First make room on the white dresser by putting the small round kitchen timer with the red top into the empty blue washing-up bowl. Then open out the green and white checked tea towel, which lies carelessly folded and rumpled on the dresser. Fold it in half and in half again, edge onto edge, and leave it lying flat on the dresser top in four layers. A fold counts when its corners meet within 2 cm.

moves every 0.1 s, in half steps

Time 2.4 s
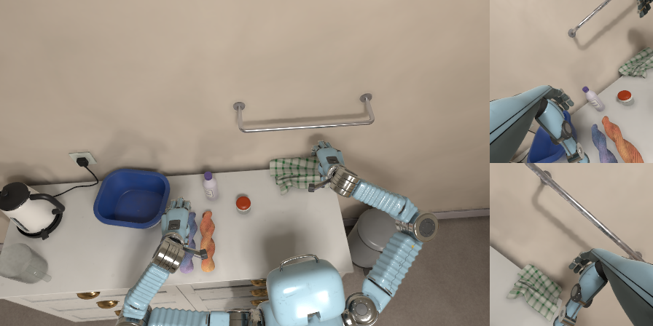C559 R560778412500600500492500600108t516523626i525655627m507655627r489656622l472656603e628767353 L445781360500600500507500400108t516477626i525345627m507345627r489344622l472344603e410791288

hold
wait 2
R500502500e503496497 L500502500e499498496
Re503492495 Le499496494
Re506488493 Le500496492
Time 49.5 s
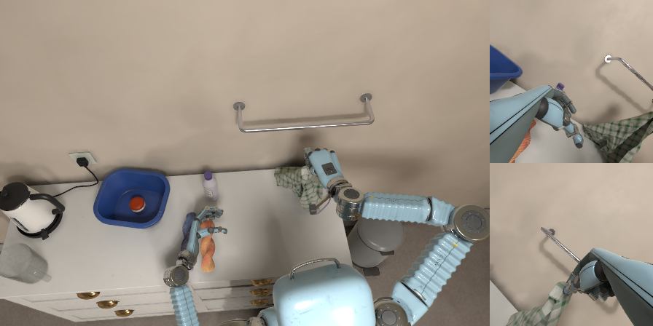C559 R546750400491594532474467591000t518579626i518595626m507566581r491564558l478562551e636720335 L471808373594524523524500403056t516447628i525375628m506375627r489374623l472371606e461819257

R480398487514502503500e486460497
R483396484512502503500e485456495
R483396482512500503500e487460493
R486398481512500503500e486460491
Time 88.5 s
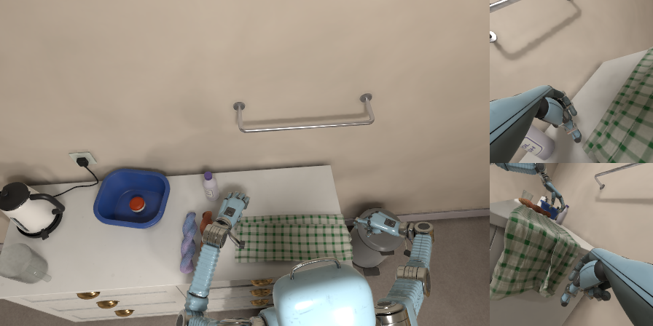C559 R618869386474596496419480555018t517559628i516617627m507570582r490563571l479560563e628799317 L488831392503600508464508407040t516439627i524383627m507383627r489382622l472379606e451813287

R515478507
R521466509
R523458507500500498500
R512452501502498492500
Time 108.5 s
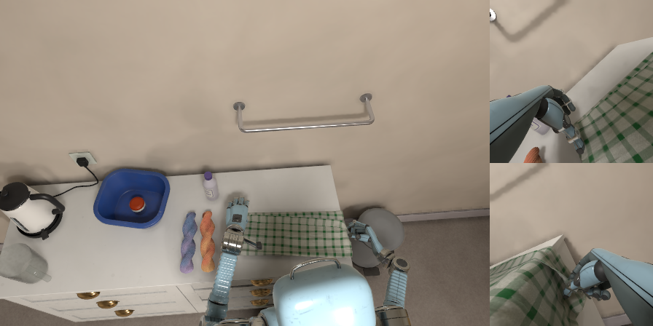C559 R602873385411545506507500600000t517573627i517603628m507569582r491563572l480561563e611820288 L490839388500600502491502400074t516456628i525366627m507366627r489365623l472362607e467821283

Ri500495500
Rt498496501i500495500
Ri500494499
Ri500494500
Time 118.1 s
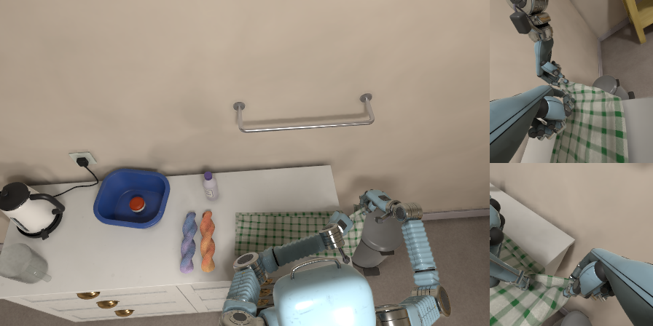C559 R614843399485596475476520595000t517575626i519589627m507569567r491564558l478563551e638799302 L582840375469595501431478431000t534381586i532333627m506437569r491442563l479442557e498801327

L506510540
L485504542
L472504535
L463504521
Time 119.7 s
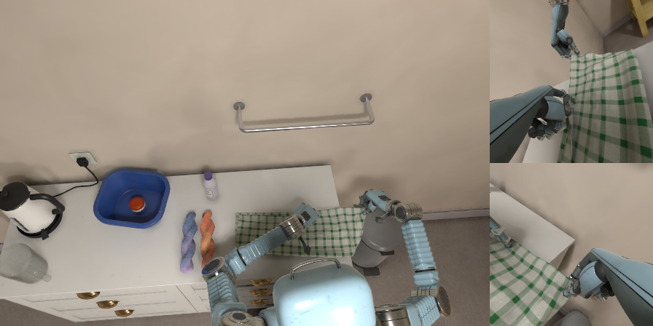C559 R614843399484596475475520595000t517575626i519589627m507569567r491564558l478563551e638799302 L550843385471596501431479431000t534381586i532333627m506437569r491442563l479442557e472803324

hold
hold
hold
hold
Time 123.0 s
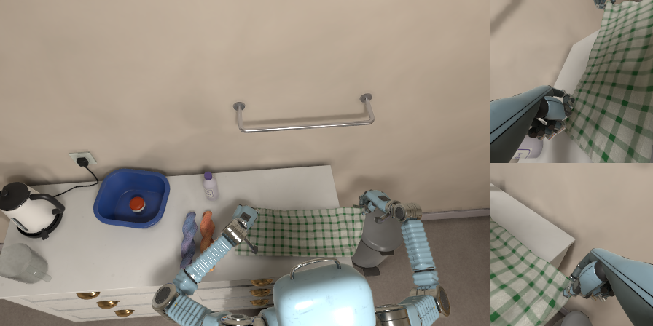C559 R614844400485596475475520595000t517575626i519589627m507569567r491564558l478563551e637800302 L493841384472596492455480413000t534381586i532333627m506437569r491442563l479442557e436796301

R491532504 L496464499
R489542504 L491452496
R485546505500504500500 L483440486
R481546504500508500500 L473434476
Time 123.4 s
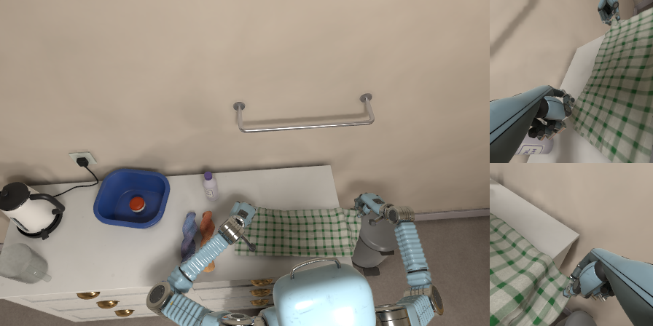C559 R611854401484596475477521595000t517575626i519589627m507569567r491564558l478563551e634803302 L490830382472596492455480413000t534381586i532333627m506437569r491442563l479442557e433791302

R479542502500510498500 L465430466
R478542499500512498500 L458426460
R480534500502510500500 L452430459501502496500
R486522499502508500500 L445438459504504493500
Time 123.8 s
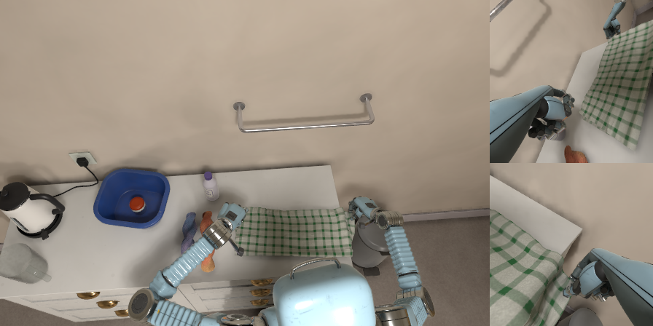C559 R607861401482596477484520597000t517575626i519589627m507569567r491564558l478563551e629807301 L482816375473596493454481413000t534381586i532333627m506437569r491442563l479442557e423781295

R494510499 L439450460507508485500
R498502500 L437458462511512476500
L434464463514514472500
L432468465514514472500e486460386
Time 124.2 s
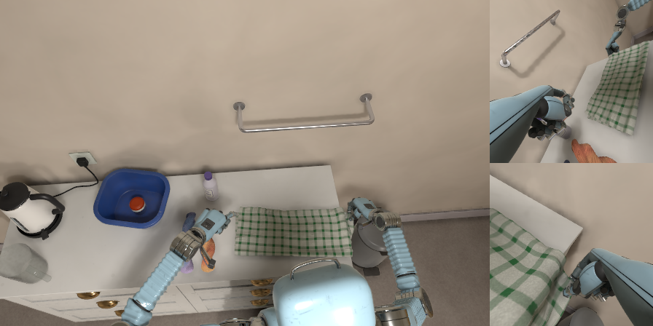C559 R606863401482596477485520597000t517575626i519589627m507569567r491564558l478563551e628808301 L470807367488599503445496416000t534381586i532333627m506437569r491442563l479442557e414768272

L430468466516514475500e503490402
L427468468516512475500e516524418
L433472471513510476500e523546440
L440478475513510478500e523546462
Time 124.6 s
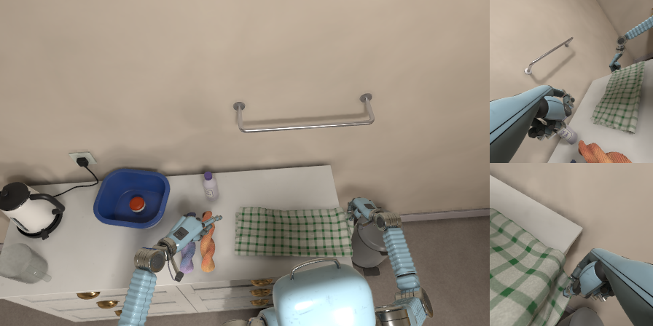C559 R606863401482596477485520597000t517575626i519589627m507569567r491564558l478563551e628808301 L455799360510598516438519424000t534381586i532333627m506437569r491442563l479442557e416772254

L457484480509508486500e517532479
L474492488504504491500e510520492
L489496495501502496500e505510497
L496500499e500502500
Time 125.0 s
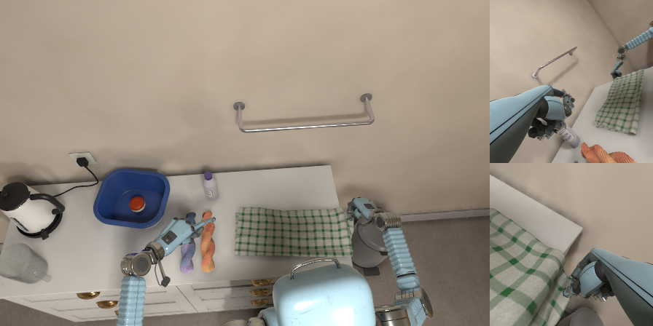C559 R606863401482596477485520597000t517575626i519589627m507569567r491564558l478563551e628808301 L450797358517597519437525427000t534381586i532333627m506437569r491442563l479442557e419777251

L498500500500500500500e500498500
hold
hold
hold
hold
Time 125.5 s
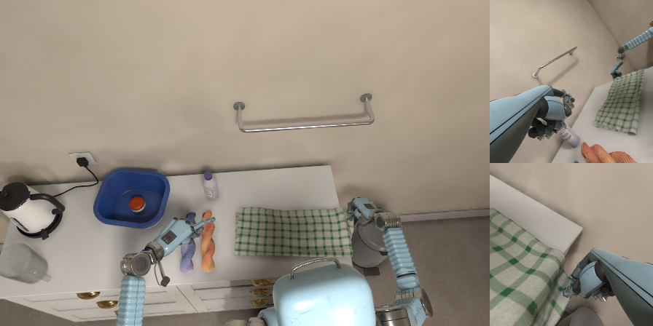C559 R606863401482596477485520597000t517575626i519589627m507569567r491564558l478563551e628808301 L450797358517597519437525427000t534381586i532333627m506437569r491442563l479442557e419777251

hold
Rt500512496i502488495m500499501r500500501l501499501
Rt499500501i499507500m500500503r500500502l501500502
Rt499488502i496524501m500497510r500499507l502497508
Ri495527501m500499508r500499512l501499507
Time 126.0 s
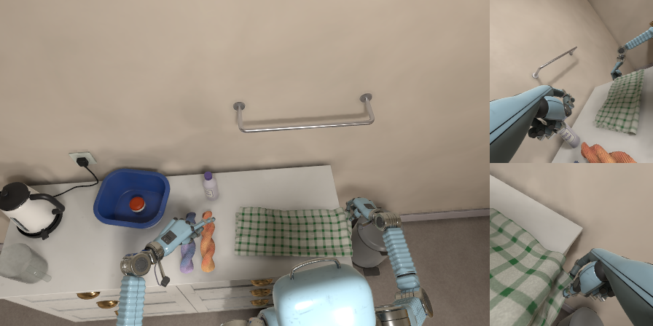C559 R606863401482596477485520597000t517575627i521592627m507570568r491564559l479562552e628808301 L450797358517597519437525427000t534381586i532333627m506437569r491442563l479442557e419777251

Rt499489501i496522500m500500506
Rt499491500i498509499m500501503l501500502
Rt500498499i499502499m500501506r500500503l501500502
Rt501500499l501500502
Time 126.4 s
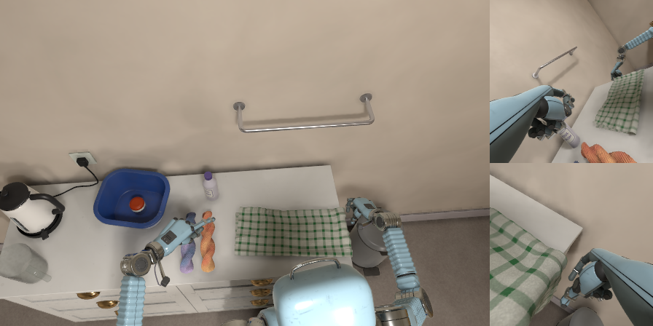C559 R606863401482596477486520597020t516557629i516617627m507570577r491563571l479560560e628808301 L450797357517597519437525427000t534381586i532333627m506437569r491442563l479442557e419777251

Rt501506498l501500502
Rt499502499m500499501l501500502
Rm500499501
hold
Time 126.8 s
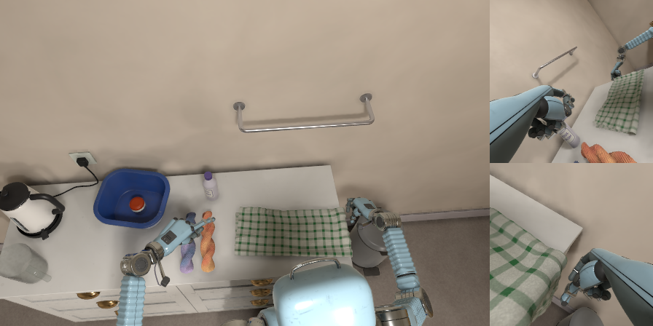C559 R606863401482596477486520597017t517560628i516617627m507570581r491563572l480560562e628808301 L450797357517597519437525427000t534381586i532333627m506437569r491442563l479442557e419777251

hold
hold
hold
hold
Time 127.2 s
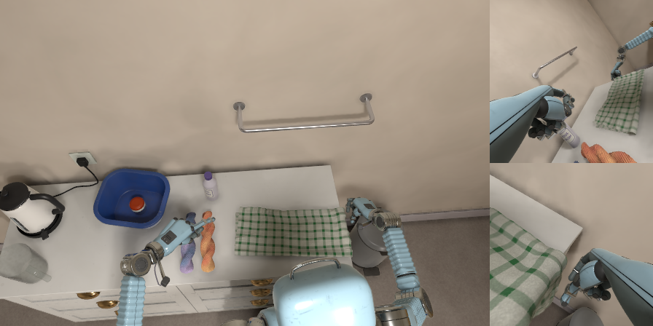C559 R606863401482596477486520597017t517560628i516617627m507570581r491563572l480560562e628808301 L450797357517597519437525427000t534381586i532333627m506437569r491442563l479442557e419777251

R512494503
R522488503
R532482503500498500500
R534478501500496500500
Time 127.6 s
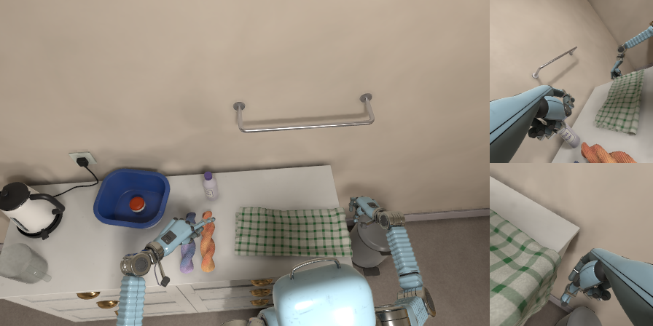C559 R610860402482596477485520597017t517560628i516617627m507570581r491563572l480560562e630806301 L450797357517597519437525427000t534381586i532333627m506437569r491442563l479442557e419777251

R528478496504488499500
R517480487509476498500
R511480480511470498500
R509476477511468498500
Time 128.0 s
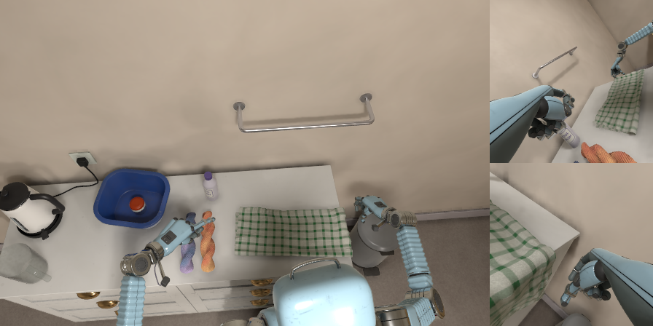C559 R614856399487597480470515594017t517560628i516617627m507570581r491563572l480560562e635803300 L450797357517597519437525427000t534381586i532333627m506437569r491442563l479442557e419777251

R509476477511466498500
R509476475511466498500
R510476474511468498500
R508476475511468498500
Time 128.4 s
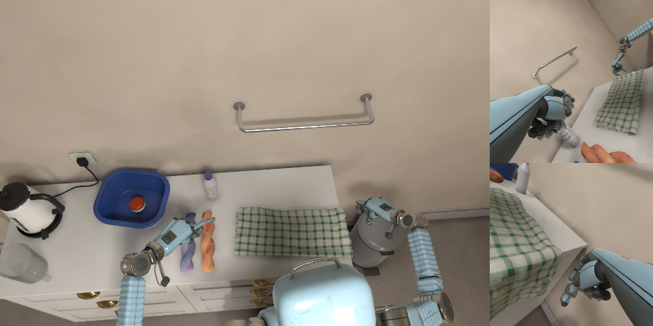C559 R617850394493599486448508585017t517560628i516617627m507570581r491563572l480560562e639799297 L450797358517597519437525427000t534381586i532333627m506437569r491442563l479442557e419777251

R508478475511466498500
R509476475511466498500
R509476475509466498500
R509476475509466498500
